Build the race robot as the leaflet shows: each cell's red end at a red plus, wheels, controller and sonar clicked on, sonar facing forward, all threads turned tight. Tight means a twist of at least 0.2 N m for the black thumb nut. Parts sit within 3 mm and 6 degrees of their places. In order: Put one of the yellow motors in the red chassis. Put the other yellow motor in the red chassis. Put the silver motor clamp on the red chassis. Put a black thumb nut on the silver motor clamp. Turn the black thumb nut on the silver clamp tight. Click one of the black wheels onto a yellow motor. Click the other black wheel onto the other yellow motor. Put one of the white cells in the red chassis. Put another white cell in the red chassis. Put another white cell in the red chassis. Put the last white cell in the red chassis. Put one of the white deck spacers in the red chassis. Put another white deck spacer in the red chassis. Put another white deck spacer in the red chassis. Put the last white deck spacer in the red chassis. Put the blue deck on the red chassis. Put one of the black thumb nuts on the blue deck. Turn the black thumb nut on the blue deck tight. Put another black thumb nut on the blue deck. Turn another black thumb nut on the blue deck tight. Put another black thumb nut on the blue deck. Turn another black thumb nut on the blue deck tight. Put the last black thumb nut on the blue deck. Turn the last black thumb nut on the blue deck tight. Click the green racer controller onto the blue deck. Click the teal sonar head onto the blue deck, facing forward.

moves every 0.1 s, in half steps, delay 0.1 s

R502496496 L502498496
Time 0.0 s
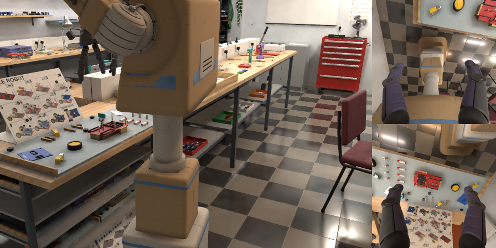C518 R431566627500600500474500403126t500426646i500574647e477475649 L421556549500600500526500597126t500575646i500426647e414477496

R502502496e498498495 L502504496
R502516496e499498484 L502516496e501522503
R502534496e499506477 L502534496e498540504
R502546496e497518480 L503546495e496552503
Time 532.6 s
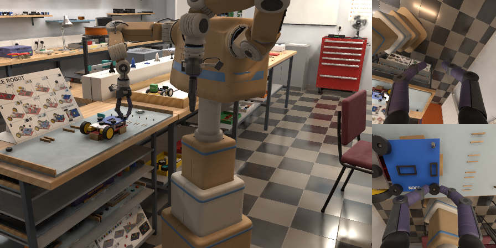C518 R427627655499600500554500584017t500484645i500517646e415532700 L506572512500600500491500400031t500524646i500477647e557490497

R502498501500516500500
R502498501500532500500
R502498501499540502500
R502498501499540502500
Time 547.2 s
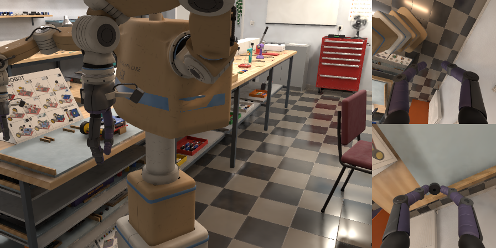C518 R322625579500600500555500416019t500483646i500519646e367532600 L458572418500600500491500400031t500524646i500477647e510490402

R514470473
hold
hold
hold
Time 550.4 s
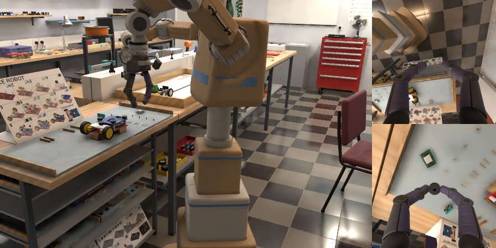C518 R423618721500600499507499400019t500483646i500519646e473529722 L464572519500600500443500418031t500524646i500477647e501490480

hold
hold
hold
hold
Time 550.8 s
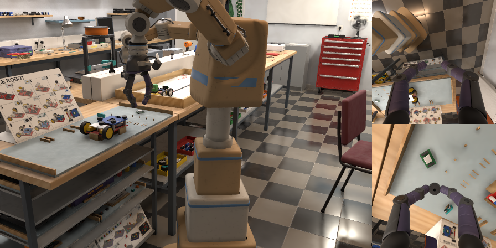C518 R424618721500600500507500400019t500483646i500519646e474529722 L464572519500600500443500418031t500524646i500477647e501490480

hold
R501496485500476500500
R499498475500452500500
R498498465500436500500
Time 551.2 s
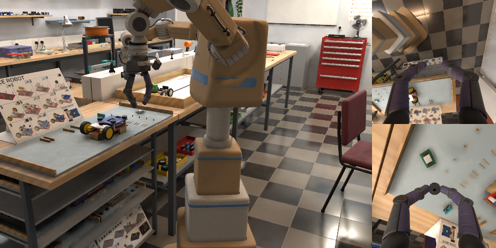C518 R423618720500600500512500401019t500483646i500519646e473529722 L464572519500600500443500418031t500524646i500477647e501490480

R496498460500430500500
R494496459499426502500
R494496459499426502500
R496498460500428500500
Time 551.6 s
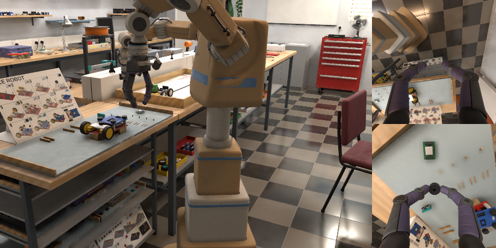C518 R422619712500600500557500418019t500483646i500519646e471527720 L464572519500600500443500418031t500524646i500477647e501490480

R496498460500426500500
R497498462499426502500
R496498460499426502500e483486480
R496498460500426500500
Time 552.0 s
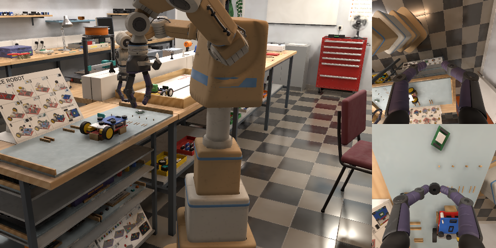C518 R421619704500600500590500457019t500483646i500519646e468526716 L464572519500600500443500418031t500524646i500477647e501490480

R496496460500426500500
R497498462500428500500
R495498461499428502500e485504477
R495498461499426502500
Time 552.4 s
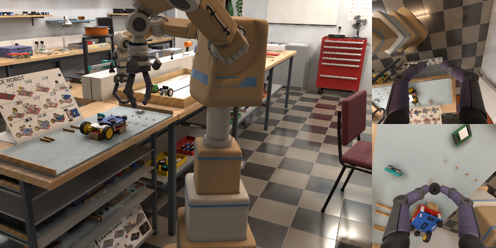C518 R419619696500600500600500508019t500483646i500519646e465523712 L464572519500600500443500418031t500524646i500477647e501489480

R497498462500426500500
R496496460500426500500
R498498461500428500500e483504471
R495498461499428502500
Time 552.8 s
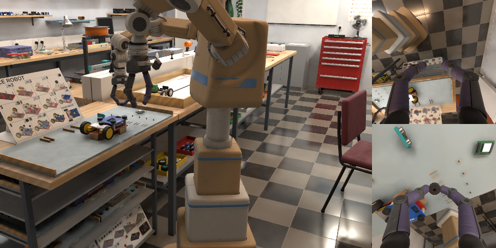C518 R418619689500600500582500557019t500483646i500519646e462523707 L464572519500600500443500418031t500524646i500477647e501490480

R495500461499428502500
R497498462500426500500
R497498462500426500500e484506469
R495498461500426500500
